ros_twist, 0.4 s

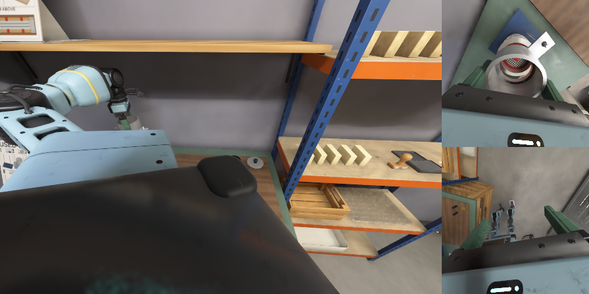R 431 -259 483, 0 -1 -100, 0 -100 1, 110. L -31 798 253, 0 0 -100, -8 -100 0, 89. Base. Head 64 38. Camera 86 78 598, 34 71 -62, 90 -44 0

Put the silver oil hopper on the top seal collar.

right_twist: {linear: {x: 0.000, y: 0.000, z: 0.000}, angular: {x: 0.00, y: 0.00, z: 0.00}}
right_gripper: {position: 0.110}
left_twist: {linear: {x: 0.000, y: 0.001, z: -0.006}, angular: {x: 0.00, y: 0.00, z: 0.00}}
left_gripper: {position: 0.081}
cmd_vel: {linear: {x: 0.000, y: 0.000}, angular: {z: 0.000}}
head: {pan: 0.00, tilt: 0.00}
